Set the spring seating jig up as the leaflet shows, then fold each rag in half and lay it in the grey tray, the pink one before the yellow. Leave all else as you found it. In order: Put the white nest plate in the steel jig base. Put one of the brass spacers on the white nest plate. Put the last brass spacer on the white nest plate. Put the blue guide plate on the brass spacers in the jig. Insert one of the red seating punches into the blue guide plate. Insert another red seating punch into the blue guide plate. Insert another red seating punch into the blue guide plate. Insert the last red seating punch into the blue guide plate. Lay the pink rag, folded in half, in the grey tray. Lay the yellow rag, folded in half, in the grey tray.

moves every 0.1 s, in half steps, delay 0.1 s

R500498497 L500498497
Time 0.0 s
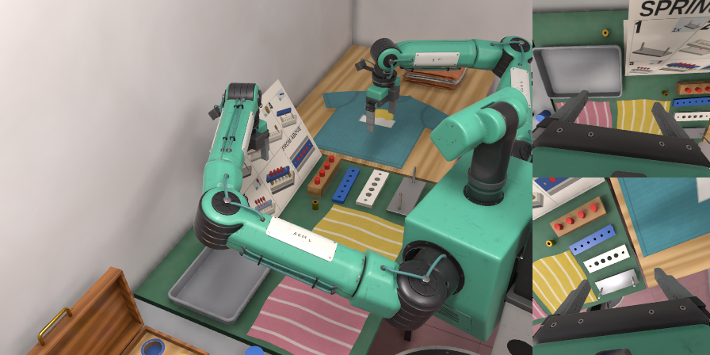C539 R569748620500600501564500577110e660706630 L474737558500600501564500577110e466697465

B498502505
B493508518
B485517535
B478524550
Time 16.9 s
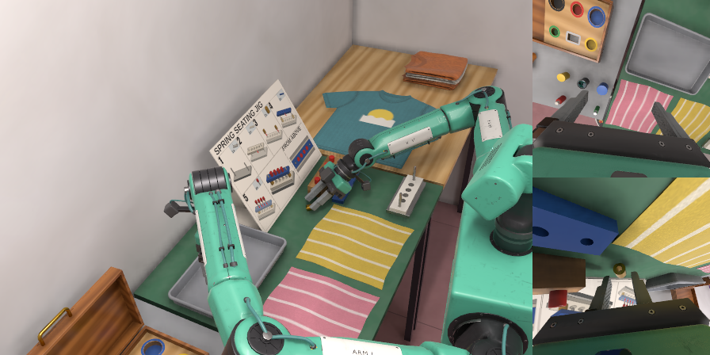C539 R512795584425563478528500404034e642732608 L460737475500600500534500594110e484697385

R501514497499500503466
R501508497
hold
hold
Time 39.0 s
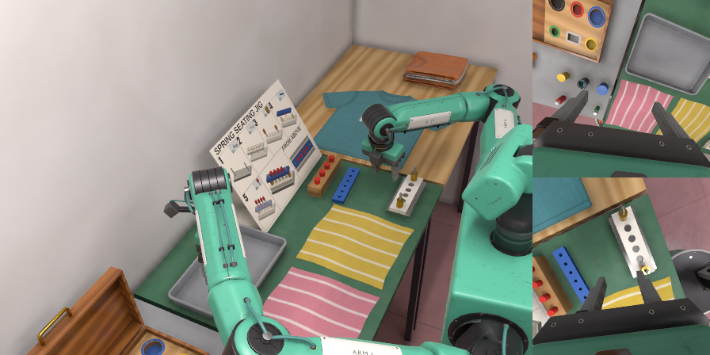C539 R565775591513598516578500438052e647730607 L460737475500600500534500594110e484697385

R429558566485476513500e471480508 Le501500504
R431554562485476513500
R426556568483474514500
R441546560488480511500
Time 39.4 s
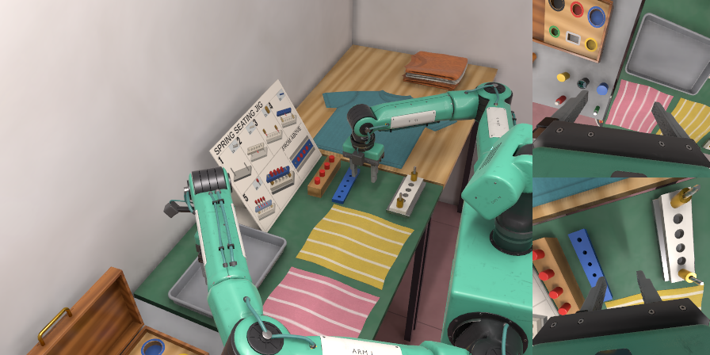C539 R550787604504600506588499452052e640726609 L460737475500600500534500594110e484697385

R463530535492488506500
R483512514496494505500
hold
hold
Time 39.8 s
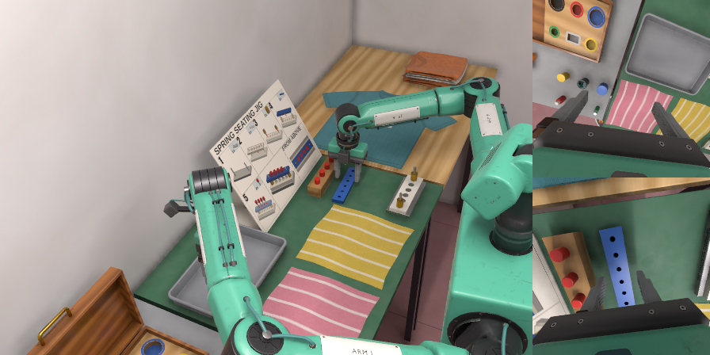C539 R543793611500600500591500459052e636725609 L460737475500600500534500594110e484697385

R501496497500500500500
hold
R501498497
R501506497
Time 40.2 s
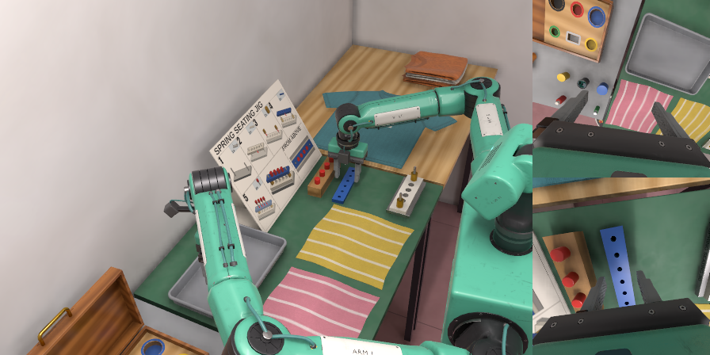C539 R543793611500600500591500459052e636725609 L460737475500600500534500594110e484697385

R498514494
R498522494
R499526496e489508502
R501522497
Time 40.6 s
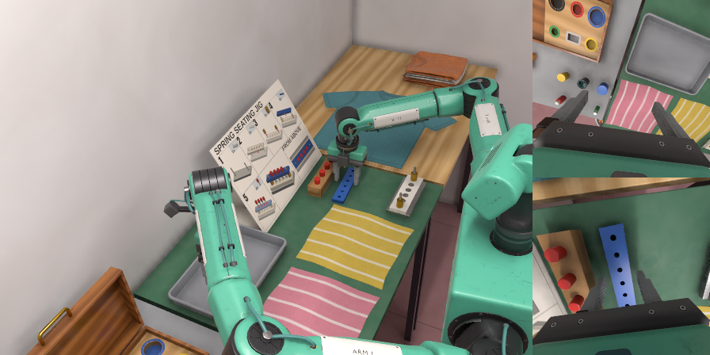C539 R543797610500600500591500459052e635726609 L460737475500600500534500594110e484697385

R502514499
R502504499
hold
R501498497502500499460
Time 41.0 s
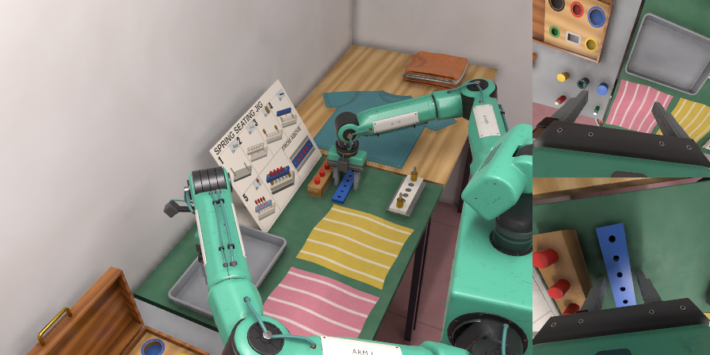C539 R543800610500600500591500459052e635726609 L460737475500600500534500594110e484697385

R501498497502500499460
R501498497500498500460
R502496499500498500490
R501496497500500500490
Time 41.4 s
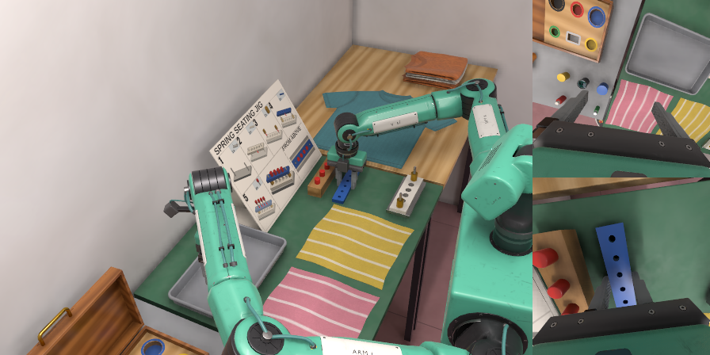C539 R543800610500600500592500460035e634726609 L460737475500600500534500594110e484697385

R501484497500500500490
R501466497
R507438495
R516414491500502500500
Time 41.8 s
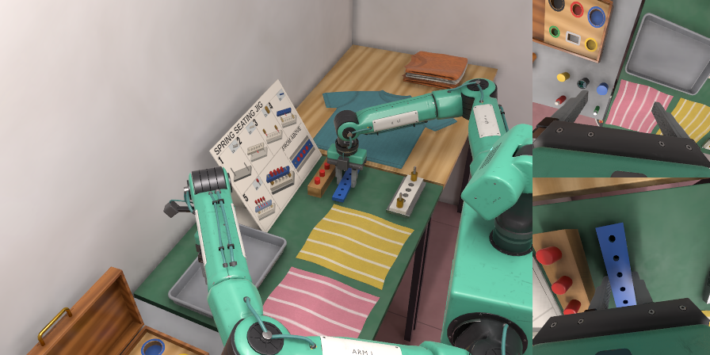C539 R543795610500600500592500460035e636726609 L460737475500600500534500594110e484697385

R541410482
R567424471500504500500
R589452463499504498500
R603478459499504498500
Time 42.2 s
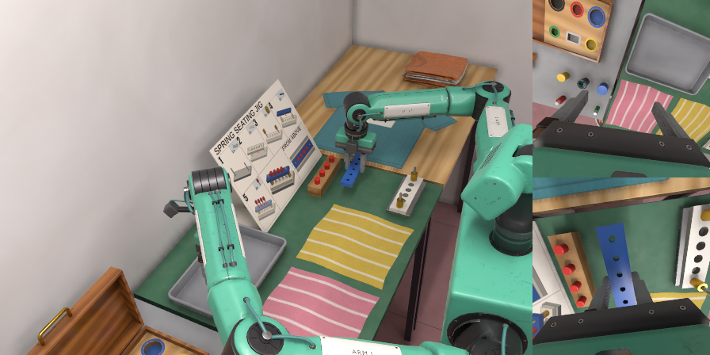C539 R553779606499600501591501458035e649731606 L460737475500600500534500594110e484697385

R604494457499506498500e590556465
R598498459e580558462
R577498467499504498500e559548466
R552500477e542530476
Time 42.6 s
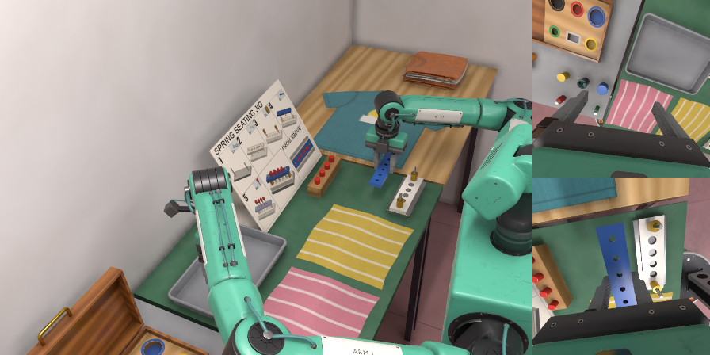C539 R574777598500600500589500455035e666743598 L460737475500600500534500594110e484697385

R527500486
hold
hold
hold
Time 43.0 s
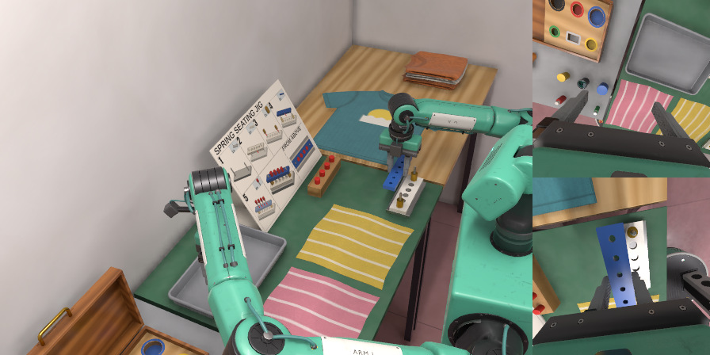C539 R579777596500600500589500454035e669745597 L460737475500600500534500594110e484697385

R513500491
R528502484501502502500
R537506480e533502477
R534506479500502500500e532490480
